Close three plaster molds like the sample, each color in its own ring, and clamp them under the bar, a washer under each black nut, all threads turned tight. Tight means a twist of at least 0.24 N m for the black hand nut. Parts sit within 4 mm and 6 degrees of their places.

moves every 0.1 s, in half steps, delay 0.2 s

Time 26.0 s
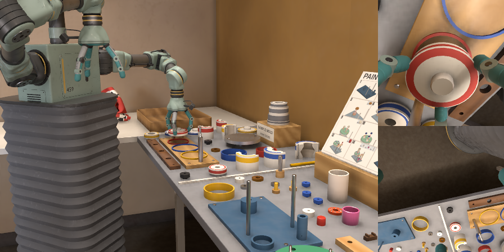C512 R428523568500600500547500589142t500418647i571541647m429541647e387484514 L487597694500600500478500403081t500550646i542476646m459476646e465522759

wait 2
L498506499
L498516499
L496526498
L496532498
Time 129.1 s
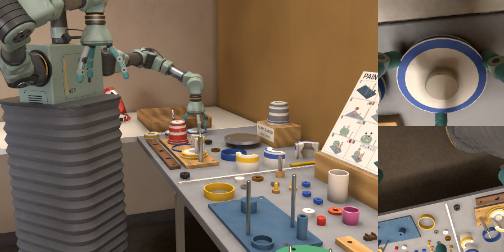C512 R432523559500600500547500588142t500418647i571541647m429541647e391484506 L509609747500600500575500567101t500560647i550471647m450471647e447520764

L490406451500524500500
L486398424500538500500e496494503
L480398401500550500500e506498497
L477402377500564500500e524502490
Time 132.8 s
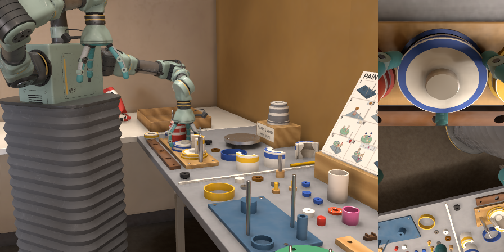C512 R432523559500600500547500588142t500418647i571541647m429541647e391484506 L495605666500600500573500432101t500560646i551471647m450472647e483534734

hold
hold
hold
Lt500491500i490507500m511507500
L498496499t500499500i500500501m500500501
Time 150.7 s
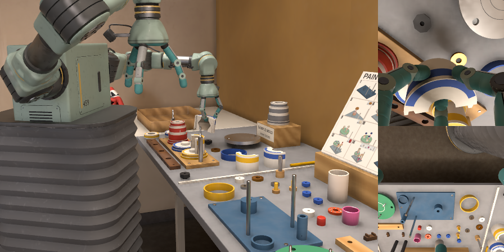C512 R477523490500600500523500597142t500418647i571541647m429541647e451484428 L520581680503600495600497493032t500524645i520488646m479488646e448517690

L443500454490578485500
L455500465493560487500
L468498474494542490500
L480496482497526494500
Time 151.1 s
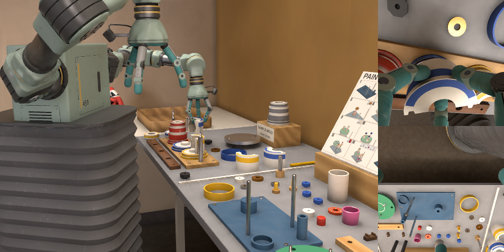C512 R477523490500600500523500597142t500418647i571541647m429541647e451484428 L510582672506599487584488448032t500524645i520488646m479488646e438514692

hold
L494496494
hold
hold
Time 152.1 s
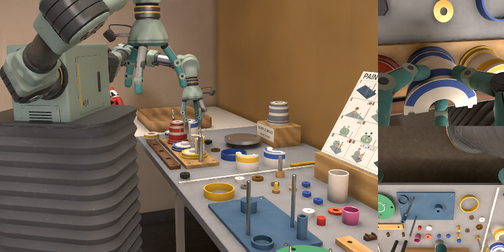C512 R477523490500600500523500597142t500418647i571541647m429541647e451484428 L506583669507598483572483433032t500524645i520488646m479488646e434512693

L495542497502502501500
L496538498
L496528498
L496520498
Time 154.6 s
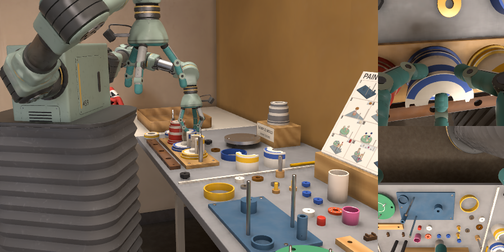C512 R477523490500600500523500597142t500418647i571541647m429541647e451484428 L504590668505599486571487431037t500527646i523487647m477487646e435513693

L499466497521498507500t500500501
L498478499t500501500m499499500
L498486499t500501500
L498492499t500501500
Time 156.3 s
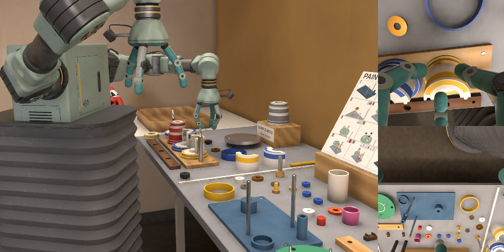C512 R477523490500600500523500597142t500418647i571541647m429541647e451484428 L522581641499600500564500423039t500527647i524487647m477486646e466524684

L588498347500518500500
L583510356500518500500
L575524368500516500500
L561536394499512497500
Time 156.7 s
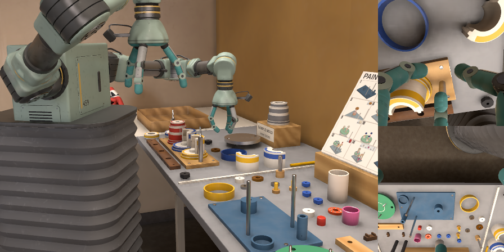C512 R477523490500600500523500597142t500418647i571541647m429541647e451484428 L535581618500600500556500417039t500527647i524487647m477486646e487528669

L544544421499510497500
L527544449
L516542470
L507536483
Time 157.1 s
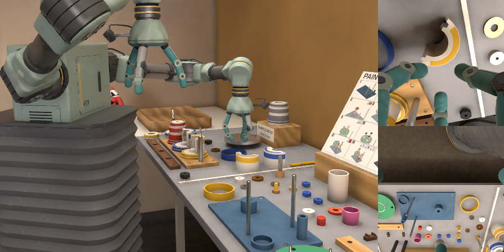C512 R477523490500600500523500597142t500418647i571541647m429541647e451484428 L546585600499600500550501414039t500527647i524487647m477486646e500531653

L502530492
R497498501 L500520496
hold
hold
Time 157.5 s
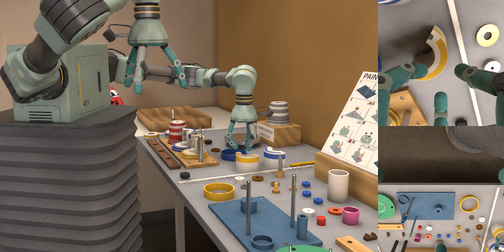C512 R477523490500600500523500597142t500418647i571541647m429541647e451484428 L548591596500600500549500413039t500527647i524487647m477486646e502534650

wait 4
L497496501
hold
hold
L496502503
L495508504
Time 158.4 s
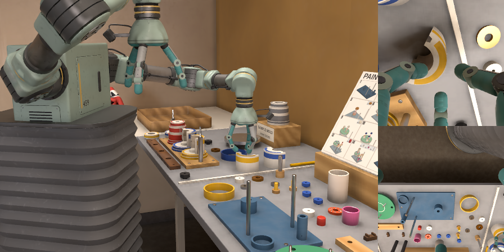C512 R477523490500600500523500597142t500418647i571541647m429541647e451484428 L548593596500600500549500413039t500527647i524487647m477486646e501535649

L495522504
L495532504
L496538503
L497536501
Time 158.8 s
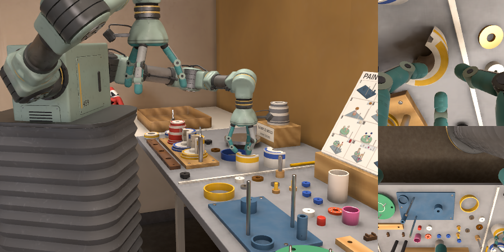C512 R477523490500600500523500597142t500418647i571541647m429541647e451484428 L548595597500600500549500413039t500527647i524487647m477486646e501536650

L498528499
L498520499
L498512499
hold
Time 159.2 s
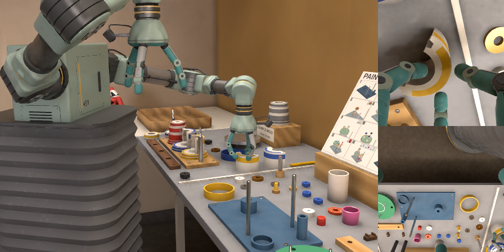C512 R477523490500600500523500597142t500418647i571541647m429541647e451484428 L548600597500600500549500413039t500527647i524487647m477486646e500539650

hold
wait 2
Lt500495500i495502500m504502500
hold
Lt500495500m504502500
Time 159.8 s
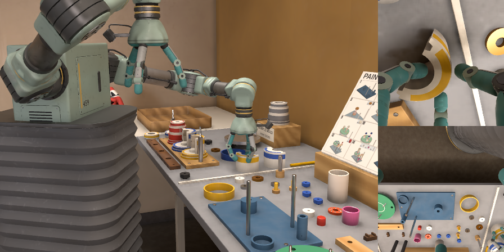C512 R477523490500600500523500597142t500418647i571541647m429541647e451484428 L548602597500600500549500413039t500527647i524487647m477486646e500540649

Lt500495500i495503500m504503500
Lt500495500m504503500
Lt500495500i495503500m504503500
Lt500501500i495503500m504502500
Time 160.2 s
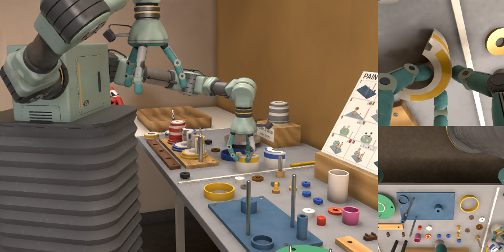C512 R477523490500600500523500597142t500418647i571541647m429541647e451484428 L548602597500600500549500413027t500521647i519489647m481489646e500540649

Lt500498499i498501499m501501499
Lt500494497i493504496m506503497
Lt500490496i490506494m510505495
hold
hold
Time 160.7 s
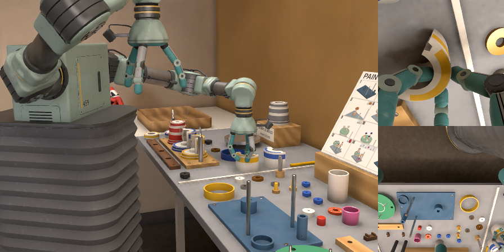C512 R477523490500600500523500597142t500418647i571541647m429541647e451484428 L548602597500600500549500413022t500519647i516491647m483491646e500540649

L497484501t500493497
L496470500500502500500
L495446502i490507495
L491424504
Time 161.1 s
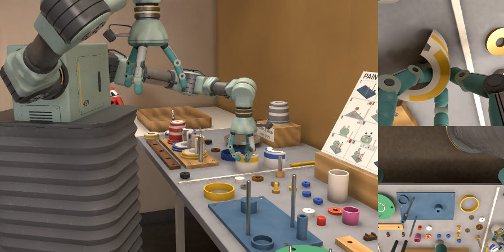C512 R477523490500600500523500597142t500418647i571541647m429541647e451484428 L548601597500600500549500413020t500517646i516491647m484492646e500540649

L484400509500506500500
L474380515500510500500t500492497i489508494m510504495
L458370528500516500500t500491496i487508493m511505494
L439366538502522501500t500490496i486509492m512506494
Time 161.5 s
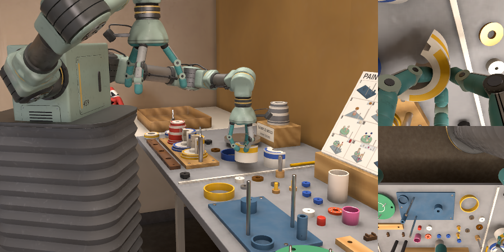C512 R477523490500600500523500597142t500418647i571541647m429541647e451484428 L547591598500600500547500412020t500517646i516491647m485492646e501535651

L421374551502530501500
L404386562502536501500
L388404574500542500500
L376422584500546500500
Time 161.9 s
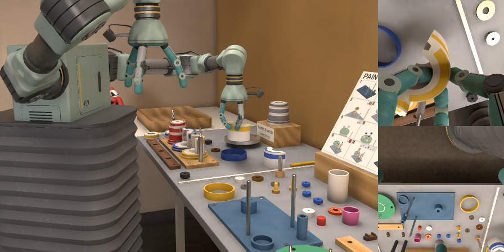C512 R477523490500600500523500597142t500418647i571541647m429541647e451484428 L539572603500600500537500407019t500517646i516491647m485492645e497524658

L366438590499550502500
L363454592501554503500
L361470591501554503500m512504495
L365488587502552501500
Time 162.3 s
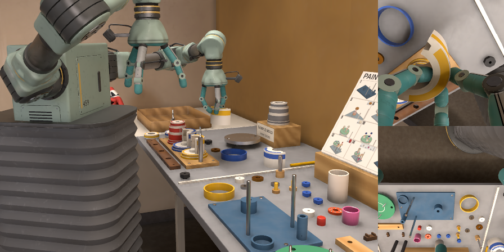C512 R477523490500600500523500597142t500418647i571541647m429541647e451484428 L521560616501600500514500401019t500517646i516491647m485492645e485516671

L379510578502546501500
L397528565502540501500
L422546549501530503500
L443558535499522502500
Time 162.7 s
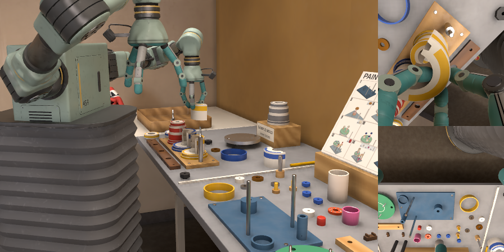C512 R477523490500600500523500597142t500418647i571541647m429541647e451484428 L502559629501600500488500401019t500517646i516491647m485492646e465515684

L464564521
L478564511500508500500
L488556505
L493544501
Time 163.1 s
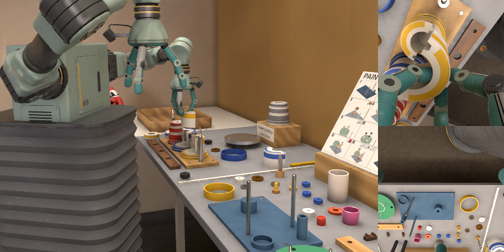C512 R477523490500600500523500597142t500418647i571541647m429541647e451484428 L494568634500600500477500403019t500517646i516491647m485492646e452517689

L494526499
hold
hold
hold
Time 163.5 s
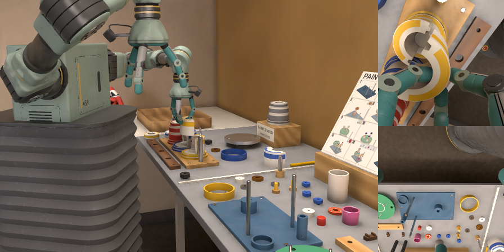C512 R477523490500600500523500597142t500418647i571541647m429541647e451484428 L493575635500600500475500403019t500517646i516491647m485492646e450518690

L498498499
hold
L498500499
L499508497499498497500
L500520496499496493500
L498538495
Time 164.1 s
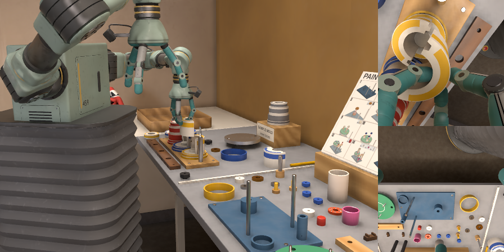C512 R477523490500600500523500597142t500418647i571541647m429541647e451484428 L493575635500600500475500403019t500517646i516491647m485492646e449518690

L497552496
L496562498i486510492m512504495
L496566498
L496560498
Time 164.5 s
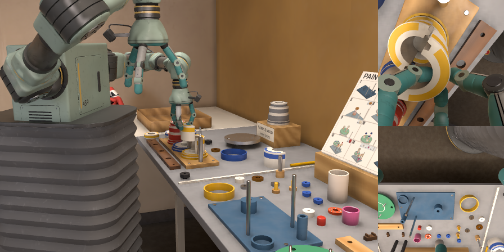C512 R477523490500600500523500597142t500418647i571541647m429541647e451484428 L493581635503600500477501403019t500517646i516491647m485492646e449519690

L496552498
L498536499
L498524499
L503510499
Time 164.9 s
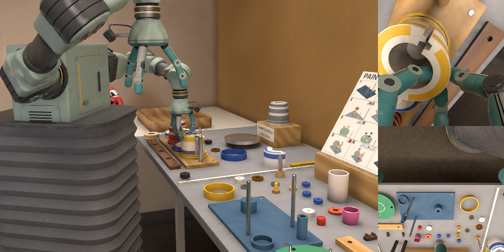C512 R477523490500600500523500597142t500418647i571541647m429541647e451484428 L493591635503600500477501403019t500517646i516491647m486492646e449520690

L506504501
L510500503
L510498503
L506498501
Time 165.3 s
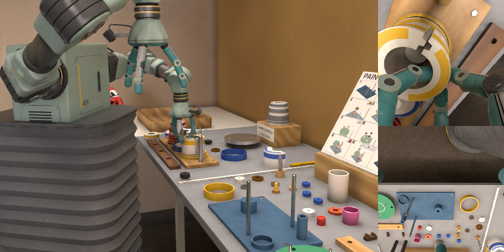C512 R477523490500600500523500597142t500418647i571541647m429541647e451484428 L494593635503600500477501403019t500517646i516491647m486492646e450520690

hold
L501498498
hold
hold
L498498499
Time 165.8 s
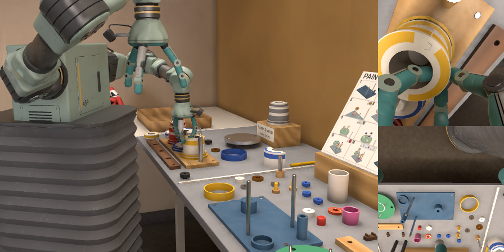C512 R477523490500600500523500597142t500418647i571541647m429541647e451484428 L495593635503600500477501403019t500517646i516491647m486492646e451520690

hold
Lt500495498i492505496m506502498
Lt500499500i499500500m501500500
L498496499t500502500i501499500m499499500
Lt500503500i502499500m498499500
hold
L498496499m499499500
L498492499
L498488499
L498480499
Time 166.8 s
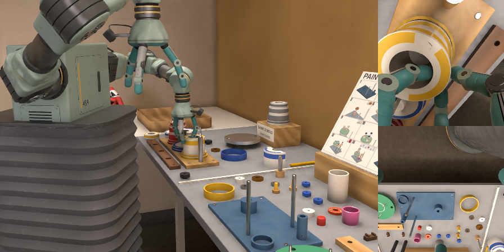C512 R477523490500600500523500597142t500418647i571541647m429541647e451484428 L495593635503600500477501403025t500520647i519490647m483490646e451520690

L498470499
L498458499501500503500
L496450498500500504500
L496452498
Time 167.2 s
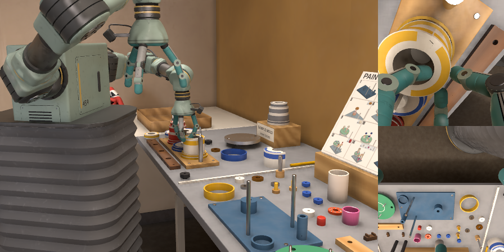C512 R477523490500600500523500597142t500418647i571541647m429541647e451484428 L495591635503600500477501403025t500521647i519490647m483490646e451520690

L498460499500500504500m499500500
L498472499t500501500
L498482499501500503500m499499500
hold
